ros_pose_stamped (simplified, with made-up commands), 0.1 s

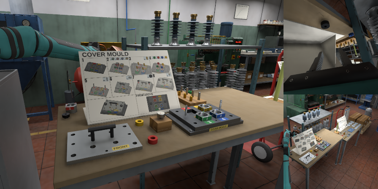R 985 116 110, 29 -80 -53, 94 34 0, 49. Base. Camera 320 -503 315, 76 58 -30, 61 -79 1
pose: {position: {x: 0.9848, y: 0.1156, z: 0.1099}, orientation: {x: 0.502, y: 0.715, z: -0.281, w: 0.398}}
gripper: {position: 0.0489}
base: {forward: 0.0000, left: 0.0000, turn_left: 0.000}

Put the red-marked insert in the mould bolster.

pose: {position: {x: 0.9852, y: 0.1157, z: 0.0573}, orientation: {x: 0.502, y: 0.716, z: -0.280, w: 0.396}}
base: {forward: 0.0000, left: 0.0001, turn_left: 0.000}
